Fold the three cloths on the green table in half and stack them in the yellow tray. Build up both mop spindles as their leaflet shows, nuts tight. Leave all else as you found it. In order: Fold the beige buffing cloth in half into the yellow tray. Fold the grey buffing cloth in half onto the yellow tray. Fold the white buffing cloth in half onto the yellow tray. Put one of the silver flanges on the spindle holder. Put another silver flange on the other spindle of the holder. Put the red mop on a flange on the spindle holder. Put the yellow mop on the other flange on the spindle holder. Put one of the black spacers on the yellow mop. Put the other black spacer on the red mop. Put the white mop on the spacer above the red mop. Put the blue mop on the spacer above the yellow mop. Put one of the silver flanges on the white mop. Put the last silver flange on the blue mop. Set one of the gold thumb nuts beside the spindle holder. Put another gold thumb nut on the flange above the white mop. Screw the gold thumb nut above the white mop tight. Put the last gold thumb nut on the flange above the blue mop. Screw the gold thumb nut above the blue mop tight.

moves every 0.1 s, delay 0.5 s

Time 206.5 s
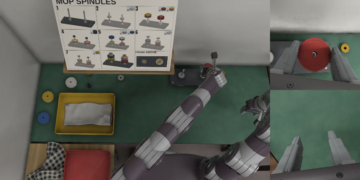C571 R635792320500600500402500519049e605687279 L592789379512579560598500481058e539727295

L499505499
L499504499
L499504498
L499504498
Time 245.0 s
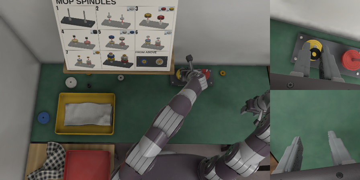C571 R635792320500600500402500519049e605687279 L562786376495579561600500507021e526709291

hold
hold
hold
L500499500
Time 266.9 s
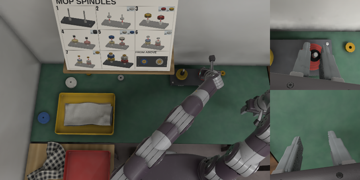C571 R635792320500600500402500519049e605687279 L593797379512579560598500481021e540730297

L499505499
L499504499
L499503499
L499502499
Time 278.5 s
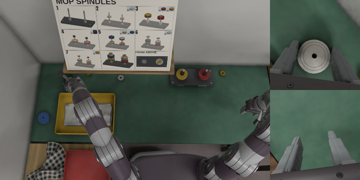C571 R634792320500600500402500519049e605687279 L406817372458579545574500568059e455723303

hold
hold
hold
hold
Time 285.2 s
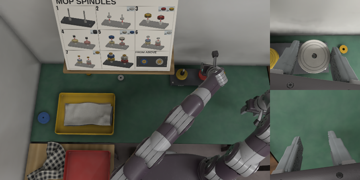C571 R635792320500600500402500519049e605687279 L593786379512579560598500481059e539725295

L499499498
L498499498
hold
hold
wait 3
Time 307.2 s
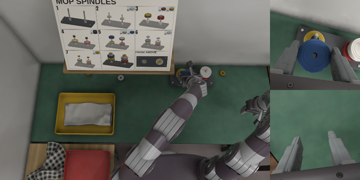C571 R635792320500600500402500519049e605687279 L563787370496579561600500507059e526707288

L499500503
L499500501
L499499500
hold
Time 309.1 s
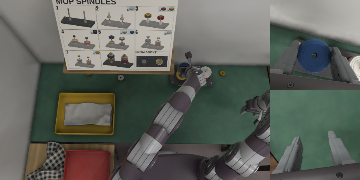C571 R635792320500600500402500519049e605687279 L562788380496579561600500507059e527713294

L499504499
L499504499
L499504499
L499504499
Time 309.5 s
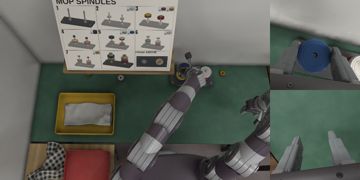C571 R635792320500600500402500519049e605687279 L562789380496579561600500507059e527713295

L499504499
L499505499
L499505499
L500505499
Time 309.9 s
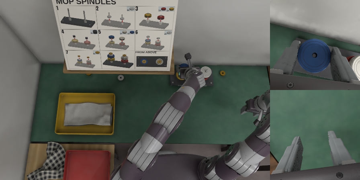C571 R635792320500600500402500519049e605687279 L562791380496579561600500507059e528714295

L499504499
L499504498
L499504498
L499505499
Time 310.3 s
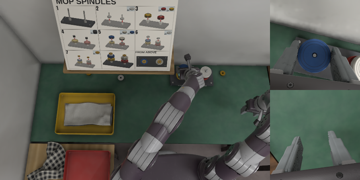C571 R635792320500600500402500519049e605687279 L562793380496579561600500507059e528715295

L499505499
L499504499
L499503499
L499502499
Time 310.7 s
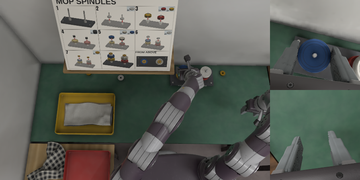C571 R635792320500600500402500519049e605687279 L562796380496579561600500507059e528716296

L499502499
hold
L499501499
L499502499
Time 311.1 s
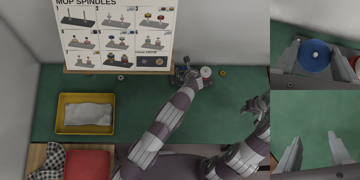C571 R635792320500600500402500519049e605687279 L562798380496579561600500507059e529717296

hold
L499503499
L499504499
hold
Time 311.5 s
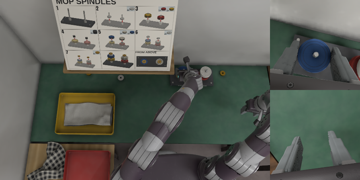C571 R635792320500600500402500519049e605687279 L562799380496579561600500507059e529718297

L499499499
hold
hold
hold
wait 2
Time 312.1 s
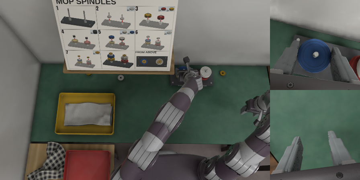C571 R635792320500600500402500519049e605687279 L562799380496578562600500507059e529718297

L499499499500500500519
hold
hold
hold
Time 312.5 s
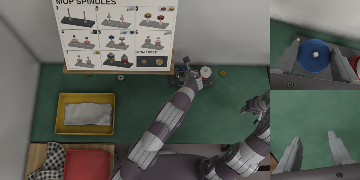C571 R635792320500600500402500519049e605687279 L562799380496579561600500507059e529718297

hold
hold
L500499497
L500499494
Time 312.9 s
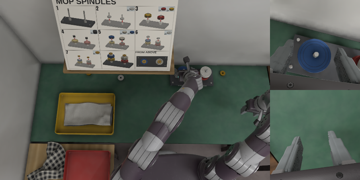C571 R635792320500600500402500519049e605687279 L562799380496579561600500507078e529718297

L500499490
L499499487
L500499482
L500499479
L498500477
L494500478500500500496
L489502480
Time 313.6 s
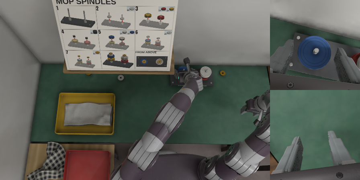C571 R635792320500600500402500519049e605687279 L562799378496579561600500506078e529717296

L484504482500500500494
L478505485
L473506488499500500495
L469508492499499500500
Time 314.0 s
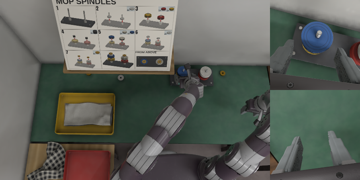C571 R635792320500600500402500519049e605687279 L562799369496579562600500506075e528712290

L468509494500499500496
L468509497500499500500
L467509500500499500497
L466509504500498500500
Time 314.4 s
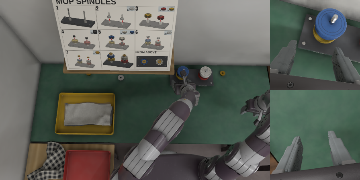C571 R635792320500600500402500519049e605687279 L555801362496578562600500506063e524709287

L466509507500497500497
L467509508500497500500
L467509509500498501500
L469508511500498501500
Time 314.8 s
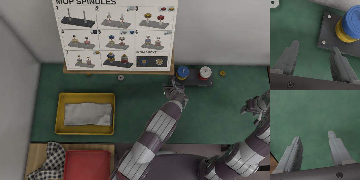C571 R635792320500600500402500519049e605687279 L542805361496579562600500507056e517709287

L472508512500498500500
L477507514500498500500
L481506515500498500497
L486505517
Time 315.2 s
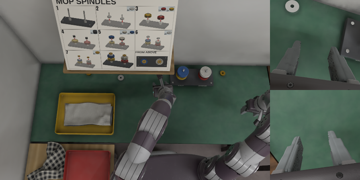C571 R635792320500600500402500519049e605687279 L528810365494579561599499510053e511711290

L490503519501500500500
L493503518
L493503517
L494502515
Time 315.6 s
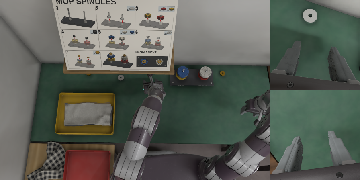C571 R635792320500600500402500519049e605687279 L518813370492579561599500512053e507714293

L495501512
L497500508
L498499505
L499499502
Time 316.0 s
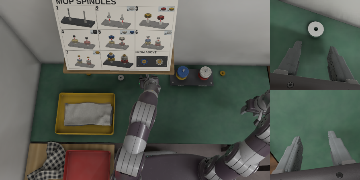C571 R635792320500600500402500519049e605687279 L514815378492579561599500513050e505717299

hold
hold
hold
L499499501
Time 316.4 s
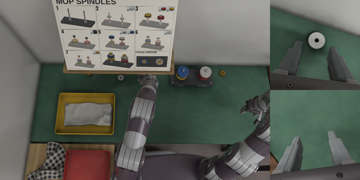C571 R635792320500600500402500519049e605687279 L512816383492579561599500513050e504720303

L499500503
L499501505
L499500507
L498500508
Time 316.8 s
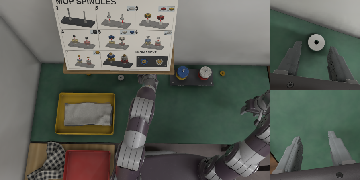C571 R635792320500600500402500519049e605687279 L512816384492579561599500513050e504720303

L498500508
L498501508
L498501507
L499501505
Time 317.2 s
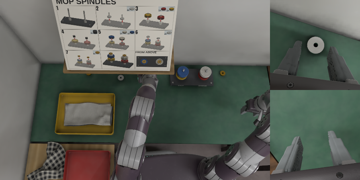C571 R635792320500600500402500519049e605687279 L512817386492579561599500513050e505721305

L499501502
hold
hold
hold
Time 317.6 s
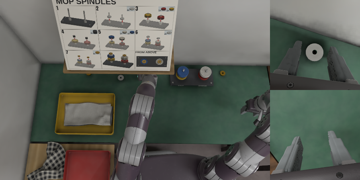C571 R635792320500600500402500519049e605687279 L511817390492579561599500513050e504722308

L500500499
hold
L499501499
L499501499
L499501499
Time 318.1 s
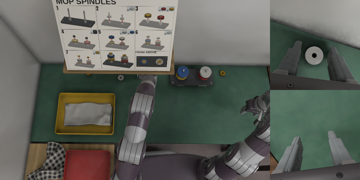C571 R635792320500600500402500519049e605687279 L511818391492579561599500513050e504723308

L499501499
L499501499
L499499499
hold
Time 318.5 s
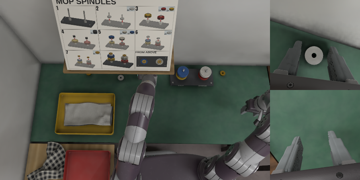C571 R635792320500600500402500519049e605687279 L511819391492579561599500513050e504723308

hold
hold
hold
hold
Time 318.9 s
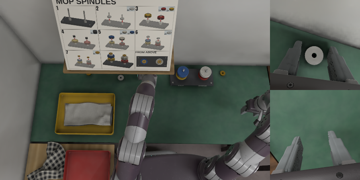C571 R635792320500600500402500519049e605687279 L511819391492579561599500513050e504724308

hold
L499498499500500500460
L499498499500500500460
L499498499500500500462
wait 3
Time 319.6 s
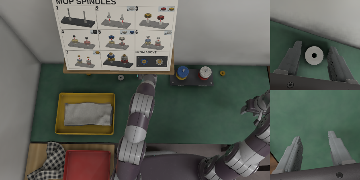C571 R635792320500600500402500519049e605687279 L511819391492579561599500513039e504723308

L500499498
L500498497
L501496494
L501495490
L502493485
L503493480
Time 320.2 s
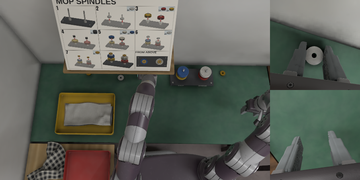C571 R635792320500600500402500519049e605687279 L511818391492579561599500513033e504723308

L505493475
L507492472
L510491471500501500500
L514491470
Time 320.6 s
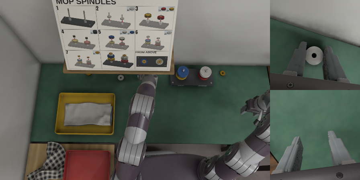C571 R635792320500600500402500519049e605687279 L512817389492579561599500513033e505722307

L520490472499502500500
L525488474499502500500
L531486478500502500500
L535485480500503500500
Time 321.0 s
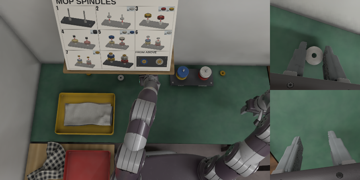C571 R635792320500600500402500519049e605687279 L514814378492579561599500513033e506716297

L538484484500503500500
L539485487499503499500
L540486491499504499500
L540487495500504500500
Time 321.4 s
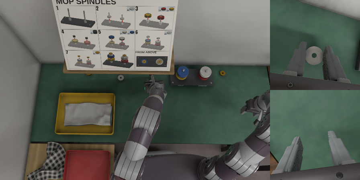C571 R635792320500600500402500519049e605687279 L522810368493579561599500511033e509712291

L540487498500504500500
L540487500500504499500
L538487502500504499500
L537487504501505500500
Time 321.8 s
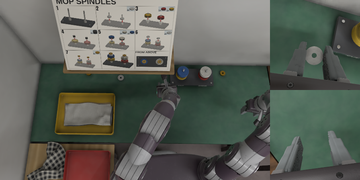C571 R635792320500600500402500519049e605687279 L540803361496579561600500506033e518706286

L536487505501506500500
L535486506500507499500
L533485507500507499500
L532485509501507499500
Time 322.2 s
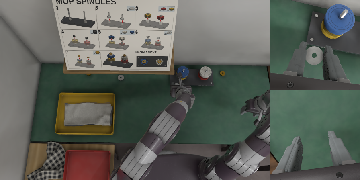C571 R635792320500600500402500519049e605687279 L557798360500579561600500501033e525706285

L529486510501507499500
L527487511500506499500
L524489513500505500500
L520492516501504500500
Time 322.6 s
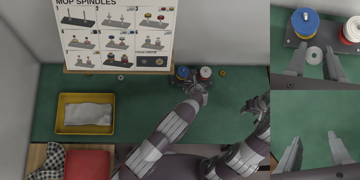C571 R635792320500600500402500519049e605687279 L572793362505579561600500492033e531708286

L515495518
L511497519
L507499518
L505500515
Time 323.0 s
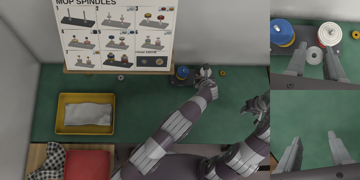C571 R635792320500600500402500519049e605687279 L585788367510579560599500484033e535713288

L503500511
L501501507
L500501503
L499500501
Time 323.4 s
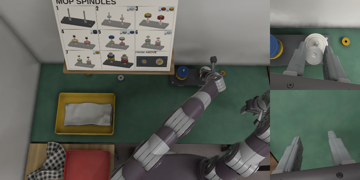C571 R635792320500600500402500519049e605687279 L591786374511579560598500481033e538721293

hold
L499499499
hold
hold
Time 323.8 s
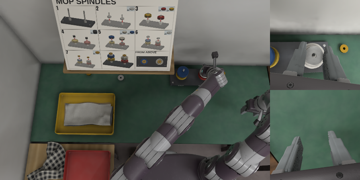C571 R635792320500600500402500519049e605687279 L592787379511579561598500481033e539725295

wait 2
L499500498
hold
L499501498
L499501499
L499502499
L499502499
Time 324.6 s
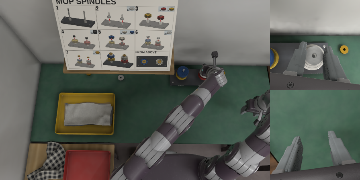C571 R635792320500600500402500519049e605687279 L593787379512579561598500481033e539725295

L499502499
L499502499
L499502498
L499502498
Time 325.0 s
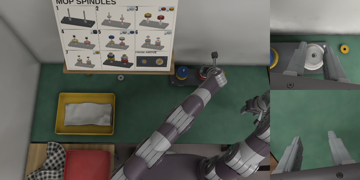C571 R635792320500600500402500519049e605687279 L593788379512579561598500481033e539726295

L499501499
L499503499
L499504499
L499504499
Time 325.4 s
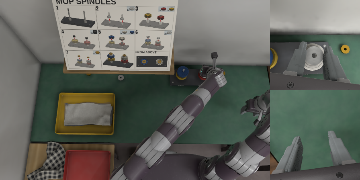C571 R635792320500600500402500519049e605687279 L593790379511579561598500481033e540726296

L499504499
L499504499
L499504499
L499504499
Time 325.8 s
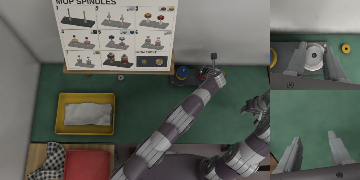C571 R635792320500600500402500519049e605687279 L593791379512579561598500481033e540727296

L499503498
L499502498
L499501499
L499501499
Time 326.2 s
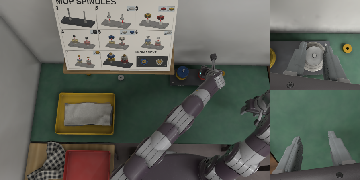C571 R635792320500600500402500519049e605687279 L593794379512579561598500481033e540728296

L499501499
L499502499
L499503499
L499499499
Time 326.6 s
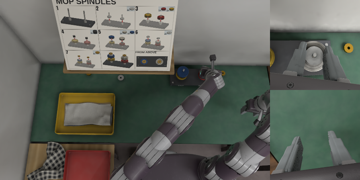C571 R635792320500600500402500519049e605687279 L593795379512579561598500481033e540729296

hold
hold
hold
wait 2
L499499499500500500517
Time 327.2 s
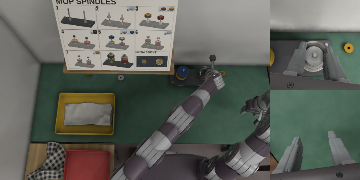C571 R635792320500600500402500519049e605687279 L593795379512579561598500481033e540729296

hold
hold
hold
hold
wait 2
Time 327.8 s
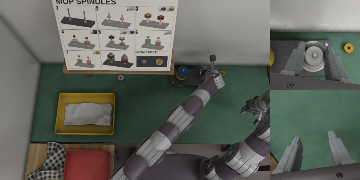C571 R635792320500600500402500519049e605687279 L593795379512579561598500481049e540729296

L499498498
L498497497
L498496494
L498496492
L497495488500501500500
L495495485
L494495481
L493496479
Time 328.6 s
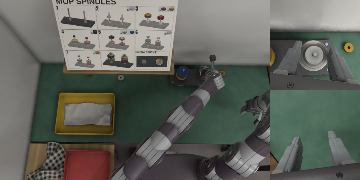C571 R635792320500600500402500519049e605687279 L592795379512579561598500481050e540728296

L490499478499499500500
L484502478499498500500
L477504480500496500500
L470505482500495500500
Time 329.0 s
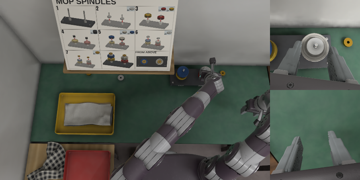C571 R635792320500600500402500519049e605687279 L591793374512579561598500480050e539723294

L463507484499494500500
L458509486499493500500
L455510488500492501500
L454510491500492501500
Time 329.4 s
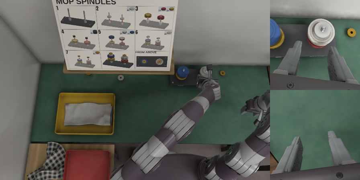C571 R635792320500600500402500519049e605687279 L585794364511579561599500483050e535714288

L453509493500492501500
L452508495500492500500
L451507497500492500500
L450507499499492501500
